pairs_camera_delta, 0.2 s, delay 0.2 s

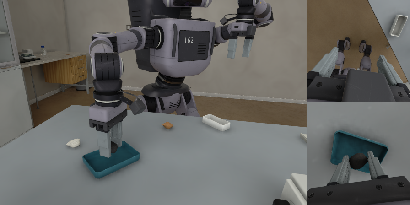R -111 115 510, -3 94 35, -36 31 -88, 42. L 357 -201 819, -3 94 34, -82 17 -55, 94. Camera 332, 3 -94 -34

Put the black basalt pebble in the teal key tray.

R: position x=-2 y=+24 z=+10 rotation rx=-0.1 ry=+0.0 rz=-0.1 grip=-10 | L: position x=+0 y=+0 z=+0
